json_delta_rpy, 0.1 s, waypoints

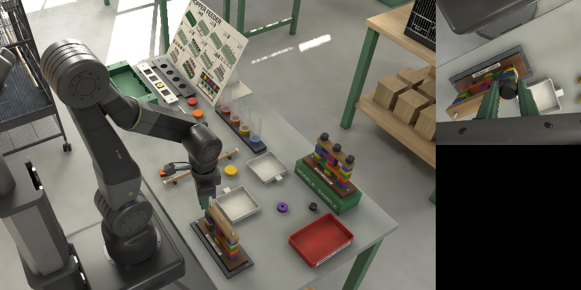R 271 -47 159, 0 0 -100, 32 95 0, 24. Base. Camera -89 -707 1143, 37 60 -71, 86 -51 1

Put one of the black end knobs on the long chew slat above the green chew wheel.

{"arm": {"position": {"x": 19.5, "y": -3.9, "z": -6.0}, "rotation": {"roll": -0.1, "pitch": -0.2, "yaw": -0.9}, "grip": 0.00}, "base": {"forward": 0.2, "left": 0.0, "turn_left": -0.1}}
